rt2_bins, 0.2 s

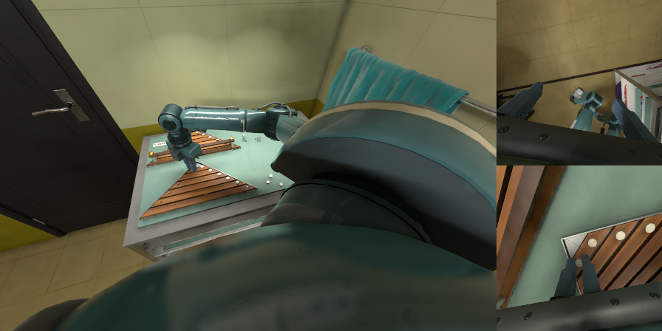R 499 -246 37, 0 0 -100, -99 -15 0, 11. L 302 435 237, 1 0 -100, 52 -85 0, 110. Base. Head -51 48. Camera 79 -61 502, 42 -52 -75, -78 -63 0

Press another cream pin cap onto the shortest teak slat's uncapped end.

0 128 128 128 128 128 128 255 128 128 128 128 128 128 0 128 128 128 128 128
